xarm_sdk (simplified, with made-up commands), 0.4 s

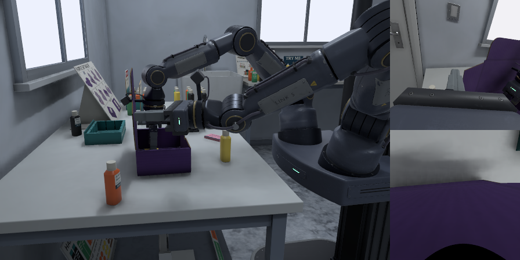R 627 -56 36, 6 0 -100, -1 -100 0, 91. L 661 188 190, 94 -35 -6, -35 -94 3, 0. Base. Camera 663 909 353, -17 -95 -27, -98 18 0
right.set_servo_cartesian([626.8, -56.0, 35.7, 179.9, -3.7, -0.3])
right.set_gripper_position(702)
left.set_servo_cartesian([661.1, 187.6, 190.1, 157.8, -86.1, 1.8])
left.set_gripper_position(0)
base.move(0.0, 0.0, 0.0)

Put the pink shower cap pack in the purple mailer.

right.set_servo_cartesian([608.4, -66.3, 106.1, 179.9, -3.8, -4.4])
right.set_gripper_position(532)
left.set_servo_cartesian([661.0, 187.6, 190.3, 157.7, -86.1, 1.9])
base.move(0.1, 0.0, 0.0)
